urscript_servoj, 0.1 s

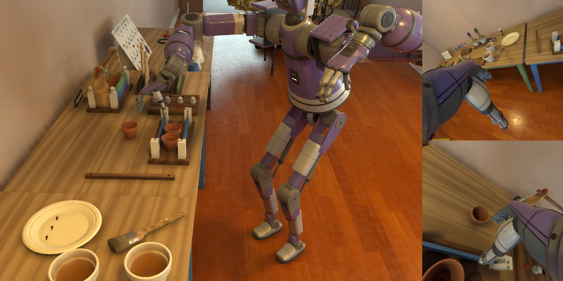R joints 115 35 -103 86 54 -84 105, 613 -213 920, -1 0 -100, 68 -73 -1, 88, tips 15 -5 124, 21 99 125, 4 98 126, -13 99 122. L joints 91 113 -35 115 106 -77 12, 342 442 1192, 0 0 -100, -100 0 0, 96, tips 15 12 123, 21 -106 124, 4 -106 125, -13 -107 122. Torso joints 432. Base. Camera 1213 1106 1663, -48 -70 -53, -83 55 1
servoj([2.0104, 0.6088, -1.8062, 1.5069, 0.9460, -1.4667, 1.8254]) # right
rq_move(20) # right
set_thumb([0.015, -0.005, 0.124]) # right
set_index([0.021, 0.099, 0.125]) # right
set_middle([0.004, 0.098, 0.126]) # right
set_ring([-0.013, 0.099, 0.122]) # right
servoj([1.5866, 1.9658, -0.6090, 2.0156, 1.8545, -1.3524, 0.2049]) # left
rq_move(0) # left
set_thumb([0.015, 0.012, 0.123]) # left
set_index([0.021, -0.106, 0.124]) # left
set_middle([0.004, -0.106, 0.125]) # left
set_ring([-0.013, -0.107, 0.122]) # left
set_torso([0.432])
set_base([0.000, 0.000, 0.0000])

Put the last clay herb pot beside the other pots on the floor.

servoj([1.9750, 0.5182, -1.8223, 1.2239, 0.9568, -1.3211, 1.6903]) # right
set_index([0.021, 0.099, 0.126]) # right
set_middle([0.004, 0.099, 0.126]) # right
servoj([1.5866, 1.9661, -0.6122, 2.0161, 1.8541, -1.3505, 0.2043]) # left
